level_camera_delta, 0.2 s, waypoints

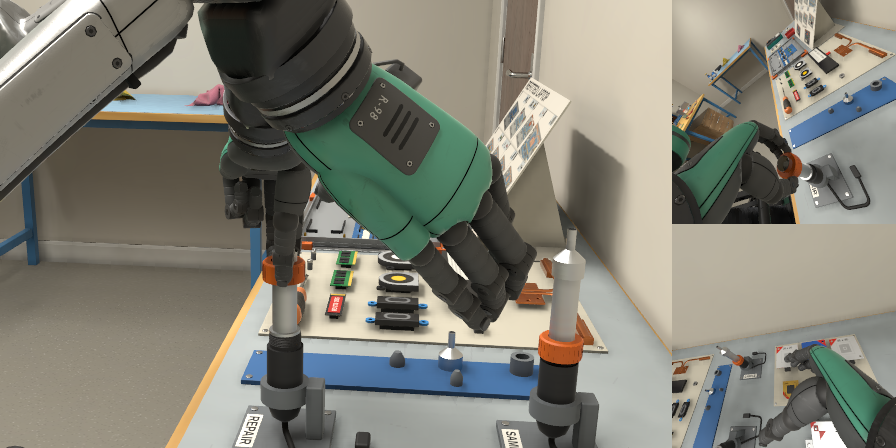R 50 130 476, 3 66 75, 89 33 -32, 96, tips 15 -12 123, 21 106 124, 4 106 125, -13 107 122, -28 104 102. L -43 226 702, -1 100 0, 7 0 -100, 31, tips 15 -23 124, 23 -69 125, 7 -68 126, -10 -43 56, -22 -42 51. Camera 402, 0 26 97, 100 -2 0

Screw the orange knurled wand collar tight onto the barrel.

R500501500 L500526500500500500485t501483496i499508498m500509497r500500500l500500500
